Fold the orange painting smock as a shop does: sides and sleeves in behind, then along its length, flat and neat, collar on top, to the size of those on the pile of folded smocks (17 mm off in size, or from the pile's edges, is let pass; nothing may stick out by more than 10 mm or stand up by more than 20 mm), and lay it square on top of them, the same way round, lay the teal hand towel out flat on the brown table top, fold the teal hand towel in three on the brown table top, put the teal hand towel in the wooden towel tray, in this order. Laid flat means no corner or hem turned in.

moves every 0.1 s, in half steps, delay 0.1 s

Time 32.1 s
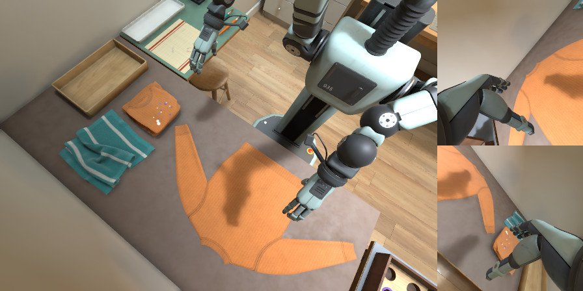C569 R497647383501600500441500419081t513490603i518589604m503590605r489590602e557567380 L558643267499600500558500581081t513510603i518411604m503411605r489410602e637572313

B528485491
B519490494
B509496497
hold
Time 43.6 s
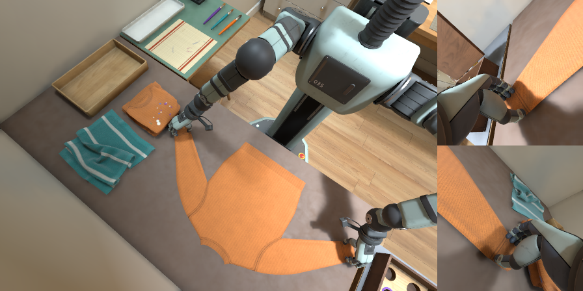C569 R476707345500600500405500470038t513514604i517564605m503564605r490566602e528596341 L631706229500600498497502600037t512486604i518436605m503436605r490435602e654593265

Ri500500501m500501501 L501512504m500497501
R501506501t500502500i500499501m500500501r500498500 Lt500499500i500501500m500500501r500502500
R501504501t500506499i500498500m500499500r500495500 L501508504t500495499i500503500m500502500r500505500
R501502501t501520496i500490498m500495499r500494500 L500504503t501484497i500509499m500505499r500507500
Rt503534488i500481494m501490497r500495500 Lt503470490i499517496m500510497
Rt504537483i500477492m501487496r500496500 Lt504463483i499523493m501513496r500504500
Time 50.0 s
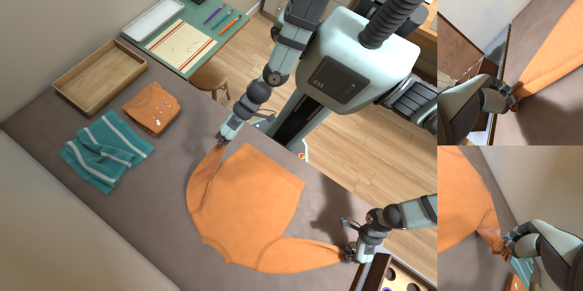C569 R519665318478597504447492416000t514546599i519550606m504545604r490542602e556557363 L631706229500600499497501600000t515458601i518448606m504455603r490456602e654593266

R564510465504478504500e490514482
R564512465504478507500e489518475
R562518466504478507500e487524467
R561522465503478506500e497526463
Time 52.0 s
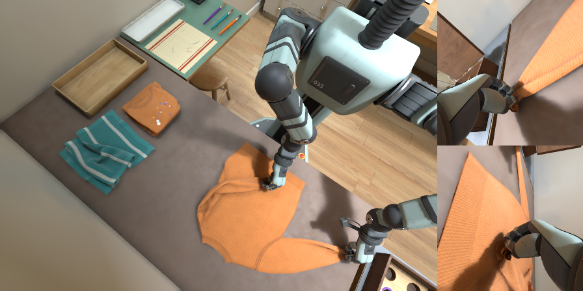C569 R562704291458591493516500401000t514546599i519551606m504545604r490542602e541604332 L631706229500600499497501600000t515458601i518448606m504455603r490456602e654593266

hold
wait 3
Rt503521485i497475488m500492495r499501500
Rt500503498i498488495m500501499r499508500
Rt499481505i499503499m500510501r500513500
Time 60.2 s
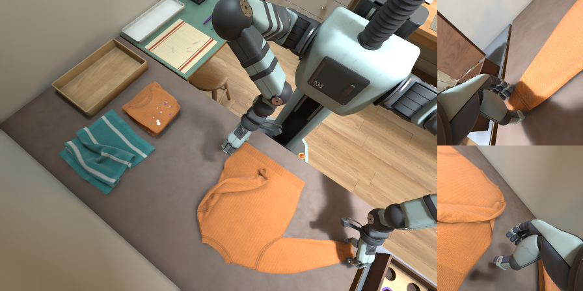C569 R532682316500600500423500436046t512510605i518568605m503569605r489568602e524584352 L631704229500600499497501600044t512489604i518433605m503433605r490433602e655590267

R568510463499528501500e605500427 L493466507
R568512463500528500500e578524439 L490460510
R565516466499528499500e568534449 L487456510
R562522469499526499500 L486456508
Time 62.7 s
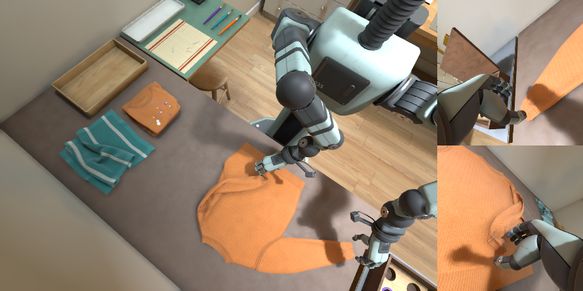C569 R561699301500600500403500474046t512510605i518568605m503569605r489568602e555605328 L626684232500600499497501600044t512489604i518433605m503433605r490432602e656576276

R501518501500486500500
R501520501500486500500
R500516500500490500500
R499510501500494500500
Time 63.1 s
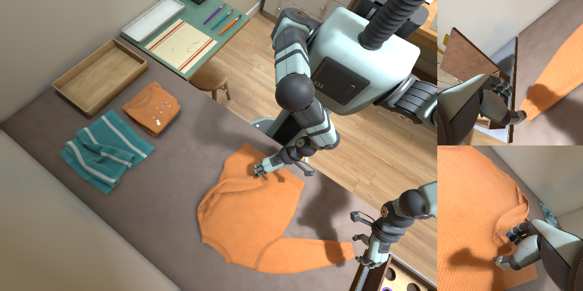C569 R561703301500600501406500466046t512510605i518568605m503569605r489568602e555607327 L626684232500600499497501600044t512489604i518433605m503433605r490432602e656576276

hold
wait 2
Rt500501500i500499500r500497500
Rt501508499i500496500m500498500r500494500
Rt500502500i500499500m500499500r500499500
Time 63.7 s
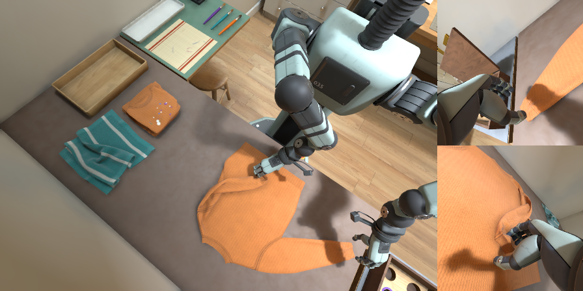C569 R561705301500600501407500463046t512510605i518568605m503569605r489568602e555608327 L626684232500600499497501600044t512489604i518433605m503433605r490432602e656576276

Rt500505500i500497500m500498500r500498500
Rt501514498i500491499m500494499r500496500
Rt500501500i500497500m500497500r500499500
Rt500506499i500496500m500497500r500497500
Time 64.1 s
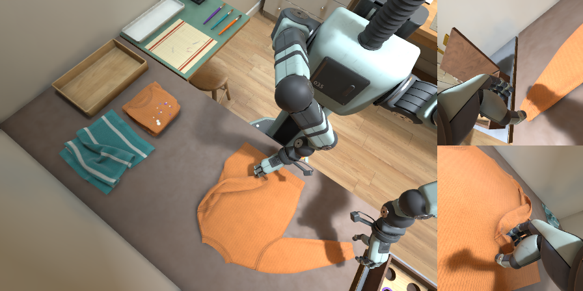C569 R561705301500600501407500463030t513521604i518561605m503565605r489563602e555607327 L626684232500600499497501600044t512489604i518433605m503433605r490432602e656576276

Rt499493501i500503501r500501500
Rt500498500i500499500m500497500r500498500
Rt500503500i500497500m500499500r500496500
Rt500499500i500499500m500498500r500499500
Rt500499500
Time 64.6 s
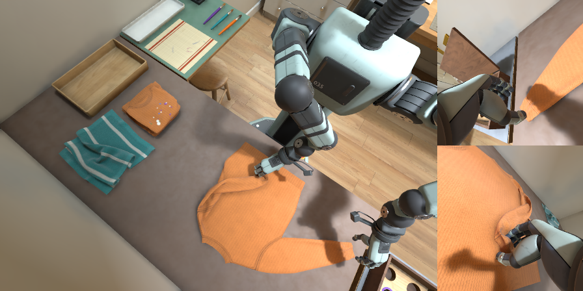C569 R561705301500600501407500463029t513520604i518560605m503562605r489560602e555607327 L626684232500600499497501600044t512489604i518433605m503433605r490432602e656576276

Rt500500501i500499500m500497500r500499500
Rt500507499i500495499m500499500r500495500
Rt502520495i499488497m500496499
Rt503531488i499482494m500492497r500495500
Rt504530486i499482494m500490497r500496500
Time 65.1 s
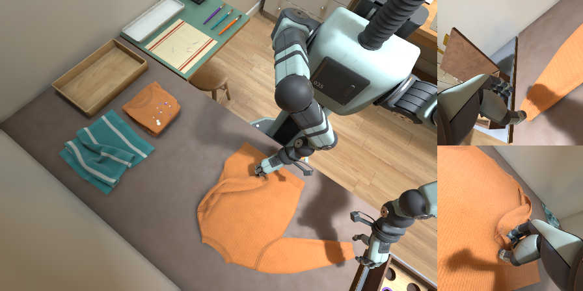C569 R561705301500600501407500463013t513530602i517553604m503558605r489557603e555607327 L626684232500600499497501600044t512489604i518433605m503433605r490432602e656576276

Rt502518491i500488496m500492498r500496500
Rt503520489i500484494m501493498r500496500
Rt503517491r500496500
Rt504522486i499479491m501492497r500496500
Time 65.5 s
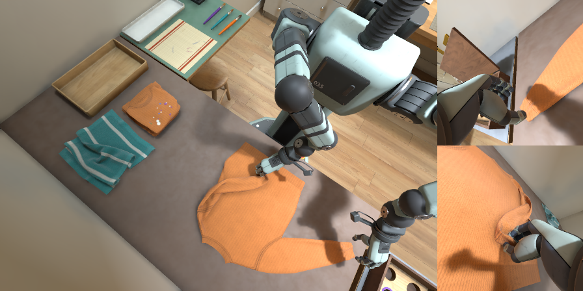C569 R561705301500600501407500463000t514540599i519551604m504552603r489551603e555607327 L626684232500600499497501600044t512489604i518433605m503433605r490432602e656576276

Rt503521488i498480492m500492498
Rt504525484i498477490m500490497r500497500
Rt505526482i499476488m500489496
Rt505527481i498475487m500489495r500497500
Ri498474487m500489495
hold
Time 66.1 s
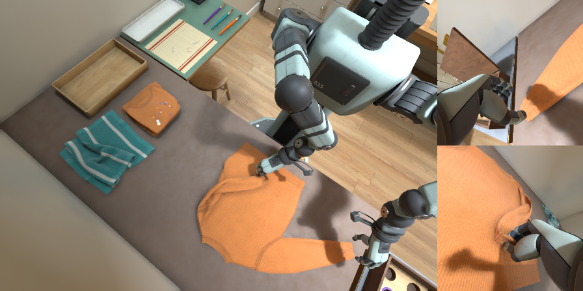C569 R561705301500600501407500463000t514540600i518551605m503549604r489546603e555607327 L626684232500600499497501600044t512489604i518433605m503433605r490432602e656576276

Rt505528480m501489495r500499499
Rr500499500
Ri498473486m501489495r500499500
Rr500499500
hold
Rm502489495
R500494503t505528480r500499500
R497488503e500484503
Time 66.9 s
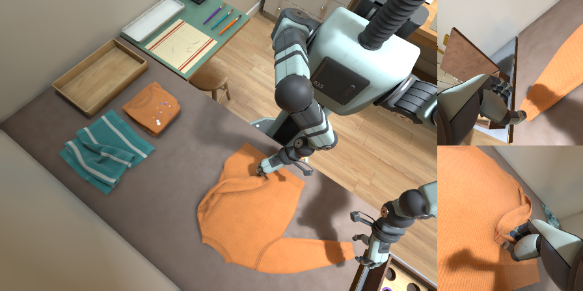C569 R561704301500600501407500463000t515541600i519551605m504548604r489544602e555607327 L626684232500600499497501600044t512489604i518433605m503433605r490432602e656576276

R493478501e497474506
R492468503500498500500e494466508
R486458503e493458513
R480448506e494440520
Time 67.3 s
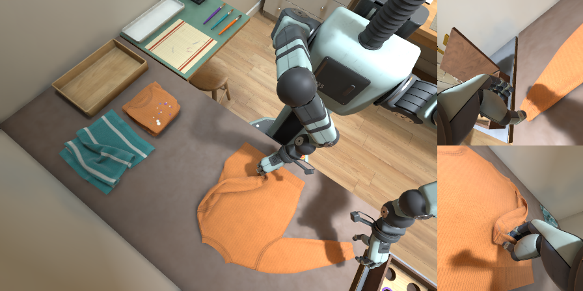C569 R559699301500600500407500463000t515541600i519551605m505549605r489543602e554602328 L626684232500600499497501600044t512489604i518433605m503433605r490432602e656575276

R476442507500498500500e490434527
R470438507e477438531
R465436510500498500500
R462438513500498500500e474440540
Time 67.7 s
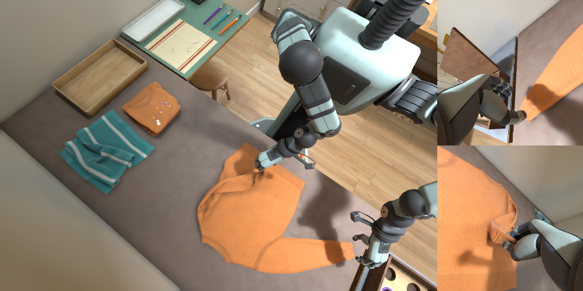C569 R553684302500600500408500461000t515541600i519551605m505549605r489543602e550586336 L626684232500600499497501600044t512489604i518433605m503433605r490432602e656575276

R459444515e480440545
R455446517500498500500
R452450520
R449454522500498500500
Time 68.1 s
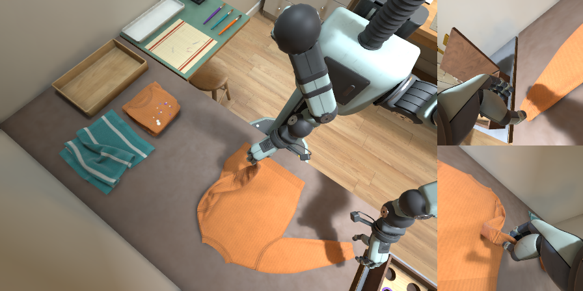C569 R544674305500600500408500460000t515541600i519551605m505549605r489543602e546576344 L626684232500600499497501600044t512489604i518433605m503433605r490432602e656576276

R446458522
R445460524500498500500
R445466527
R441472528500498500500
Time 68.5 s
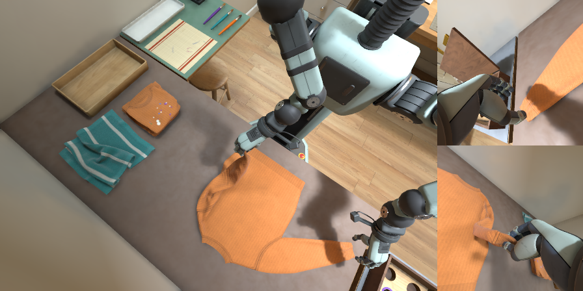C569 R533665310500600500409500459000t515541600i519551605m505549605r489543602e536569355 L626684232500600499497501600044t512489604i518433605m503433605r490432602e656576276

R438478531
R436482532500498500500
R438486534
R438492534500498500500e450510555
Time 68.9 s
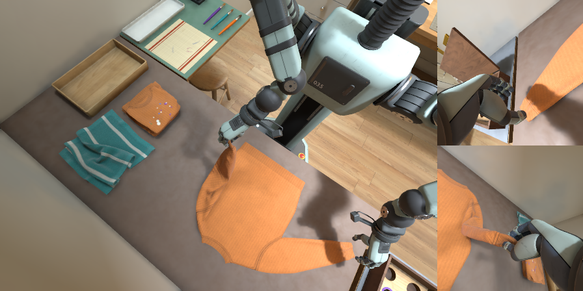C569 R519661317500600500410500457000t515541600i519551605m505549605r489543602e527567368 L626684232500600499497501600044t512489604i518433605m503433605r490432602e656576276

R439500535e449518554
R439508535500498500500
R439512535500496500500
R439514535
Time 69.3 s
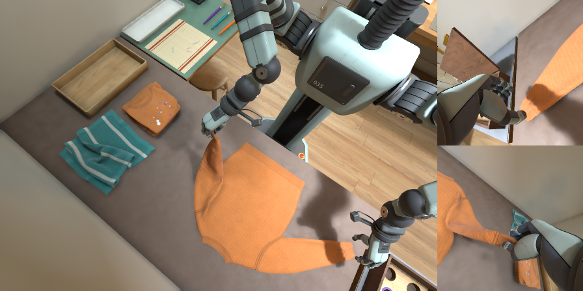C569 R506662324500600500410500456000t515541600i519551605m505549605r489543602e517570381 L626684232500600499497501600044t512489604i518433605m503433605r490432602e656576276

R442520535
R446526534500498500500
R449532534
R452536534499498501500
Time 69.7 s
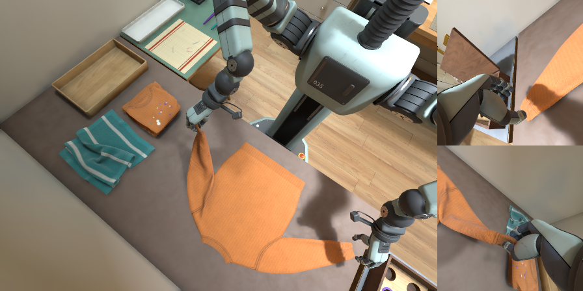C569 R492668332500600501411500455000t515541600i519551605m505549605r489543602e507578395 L626684233500600499497501600044t512489604i518433605m503433605r490432602e656576276

R455542531499498501500
R457546531500498500500e470550538
R462550530500498500500
R466552528500498500500
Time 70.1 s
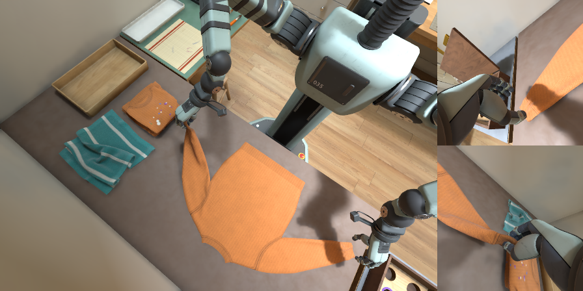C569 R483677338500600500411500454000t515541600i519551605m505549605r489543602e502585402 L626684233500600499497501600044t512489604i518433605m503433605r490432602e656576276

R470556527500496500500
R474560525
R479560521499498501500
R483558520
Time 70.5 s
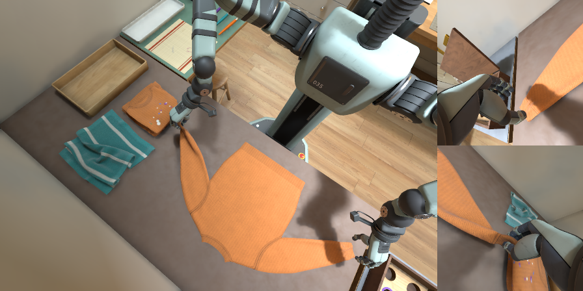C569 R476692344499600501412500452000t515541600i519551605m505549605r489543602e498597408 L626684233500600499497501600044t512489604i518433605m503433605r490432602e656576276

R489552517499498499500
R493542513
R496532510500498500500
R497520506
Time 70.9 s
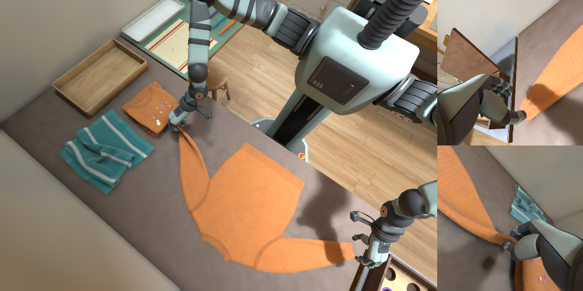C569 R474701347500600500413500451000t515541600i519551605m505549605r489543602e496602409 L626684233500600499497501600044t512489604i518433605m503433605r490432602e656576276

R500512503
hold
hold
hold
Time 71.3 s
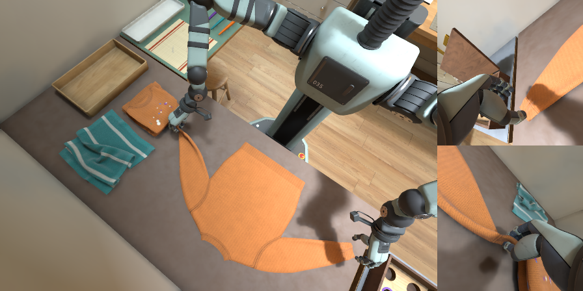C569 R473703348500600501413500451000t515541600i519551605m505549605r489543602e496604408 L626684233500600499497501600044t512489604i518433605m503433605r490432602e656576276

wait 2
R504496499
hold
R503498500
Rt504528480
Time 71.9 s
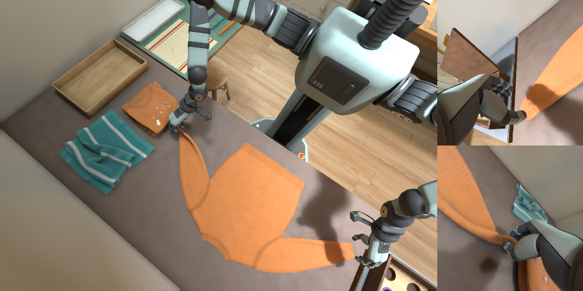C569 R474703347500600500413500451000t515541600i519551606m505549605r489543602e496604408 L626684233500600499497501600044t512489604i518433605m503433605r490432602e656576276

hold
Ri497473486
R501502501t502520488i498479491m499492496r500503500
R501504501t499503500i498490497m499497499r500505500
Rt498486504i499502500m499505501r500510500
Rt499479504i501507499m500509500r500511500
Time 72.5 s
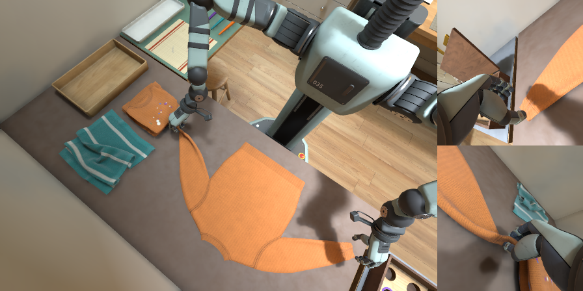C569 R474704347500600501413500451000t513538602i517551606m503549605r489548602e495604408 L626684233500600499497501600044t512489604i518433605m503433605r490432602e656576276

Rt499476503i501509499m500512500r500509500
Rt500486501m500507500r500507500
Rt500496500i500503500
hold
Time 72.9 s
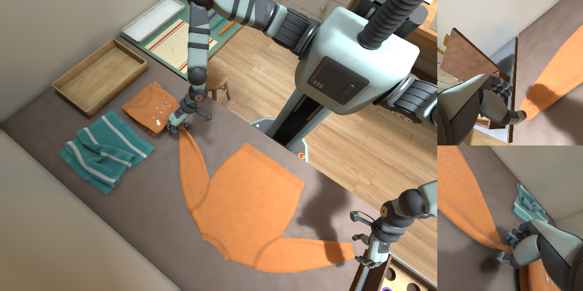C569 R474704348500600501413500451029t513518604i518559605m503560605r489558602e495604408 L626684233500600499497501600044t512489604i518433605m503433605r490432602e656576276

Rt500498500i500503500m500503500r500505500
R501496501t500499500i500502500m500502500r500503500
R501494501t500497500i500504500m500504500r500504500
hold
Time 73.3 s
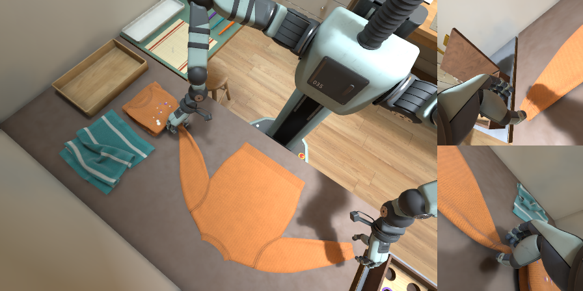C569 R474703348500600501413500451032t513517604i518562605m503562605r489562602e496604408 L626684233500600499497501600044t512489604i518433605m503433605r490432602e656576276

Rt500498500r500502500
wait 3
R501492501 L494498506500504500500
R501484501 L483496511500508500500t500499500i500501500
R503474500500498500500 L469492520500514500500
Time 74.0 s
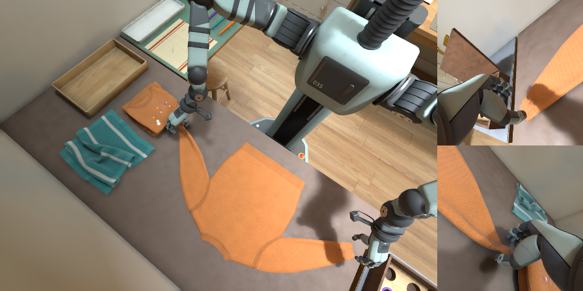C569 R474702347500600500413500451036t512515604i518564605m503564605r489564602e496603409 L625683233500600499499501600044t512489604i518433605m503433605r490432602e655575276

R503466500500496500500 L457488528500520500500r500501500e487494501
R503458500499494501500e506492525 L445486535500526500500t500499500m500501500
R503454500499492501500 L433488541500530500500t500498500i500501500m500502500
R503458497500490500500 L425490546500532500500t500495500i500503500m500501500r500501500
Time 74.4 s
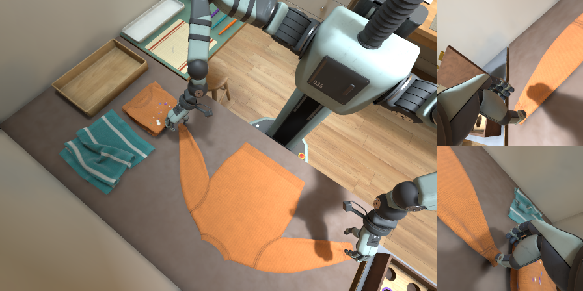C569 R474696347500600500414500448036t512515604i518564605m503564605r489564602e497601412 L616681238500600499513500599043t512488604i518433605m503433605r490433602e653574277

R501466493500490500500 L419492549501534499500t500499500i500501500m500501500r500501500
R503476486500486500500 L418496548501534499500t500496500i500503500m500501500
R503484483500482500500m500499500r500499500 L418498548500532500500t500500501i500501500r500501500
R500486477501476501500 L421500551500532500500m500501500r500501500
